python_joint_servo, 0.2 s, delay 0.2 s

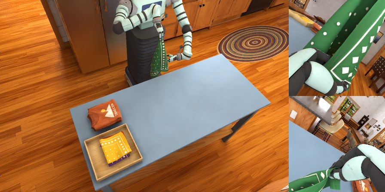R joints 88 54 -50 123 107 -139 148, 482 -122 1181, 24 6 -97, 92 -32 21, 0, tips 13 36 105, 17 44 106, 4 39 105. L joints 49 18 -40 60 148 -83 15, 442 -51 939, -78 -60 -18, -61 80 0, 20, tips 13 -23 104, 18 -55 105, 3 -56 105. Torso joints 281. Base. Camera 1439 -755 2098, -50 27 -82, 44 90 3
right.servo_j([1.531, 0.940, -0.881, 2.147, 1.862, -2.422, 2.592])
right.gripper.move(0.000)
right.move_thumb(0.013, 0.036, 0.105)
right.move_index(0.017, 0.044, 0.106)
right.move_middle(0.004, 0.039, 0.105)
left.servo_j([0.849, 0.313, -0.694, 1.040, 2.579, -1.450, 0.266])
left.gripper.move(0.020)
left.move_thumb(0.013, -0.023, 0.104)
left.move_index(0.018, -0.055, 0.105)
left.move_middle(0.003, -0.056, 0.105)
torso.move(0.281)
base.move(0.000, 0.000, 0.000)

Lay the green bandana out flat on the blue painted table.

right.servo_j([1.532, 0.940, -0.881, 2.147, 1.864, -2.422, 2.592])
right.move_thumb(0.015, 0.056, 0.097)
right.move_index(0.016, 0.028, 0.099)
right.move_middle(0.004, 0.033, 0.102)
left.servo_j([0.873, 0.256, -0.640, 0.927, 2.590, -1.593, 0.279])
left.move_middle(0.003, -0.055, 0.104)
